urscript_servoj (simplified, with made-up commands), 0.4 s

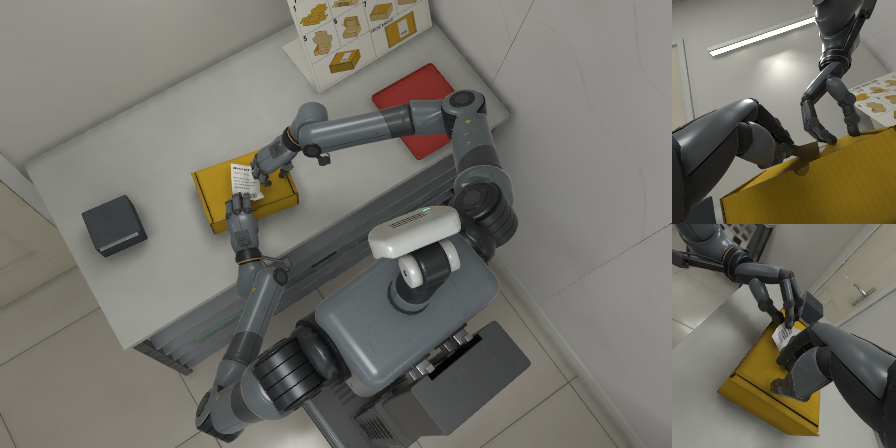R joints 50 49 -73 96 85 -36 -30, 540 -51 96, 1 5 -100, 24 97 5, 23, tips 17 26 124, 25 65 124, 6 65 125, -14 66 121. L joints 5 35 -56 98 74 41 -38, 528 47 109, 78 -44 -44, -46 5 -88, 0, tips 16 -43 122, 24 -52 125, 6 -53 123, -13 -46 120. Torso joints 779. Base. Camera -35 257 1572, 24 -23 -94, -61 -79 4
right: servoj([0.8776, 0.8583, -1.2721, 1.6840, 1.4812, -0.6311, -0.5186])
right: rq_move(195)
right: set_thumb([0.017, 0.026, 0.124])
right: set_index([0.025, 0.065, 0.124])
right: set_middle([0.006, 0.065, 0.125])
right: set_ring([-0.014, 0.066, 0.121])
left: servoj([0.0928, 0.6040, -0.9757, 1.7096, 1.2868, 0.7228, -0.6636])
left: rq_move(255)
left: set_thumb([0.016, -0.043, 0.122])
left: set_index([0.024, -0.052, 0.125])
left: set_middle([0.006, -0.053, 0.123])
left: set_ring([-0.013, -0.046, 0.120])
set_torso([0.779])
set_base([0.000, 0.000, 0.0000])

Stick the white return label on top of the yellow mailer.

right: servoj([0.8725, 0.8524, -1.2735, 1.6757, 1.4846, -0.6261, -0.5254])
right: rq_move(197)
right: set_thumb([0.018, 0.028, 0.124])
right: set_middle([0.006, 0.066, 0.124])
left: servoj([0.0838, 0.6097, -0.9640, 1.7325, 1.2983, 0.7100, -0.6802])
left: set_thumb([0.019, -0.055, 0.118])
left: set_index([0.023, -0.042, 0.120])
left: set_middle([0.006, -0.050, 0.121])
left: set_ring([-0.013, -0.048, 0.120])
set_base([0.000, 0.000, 0.0006])
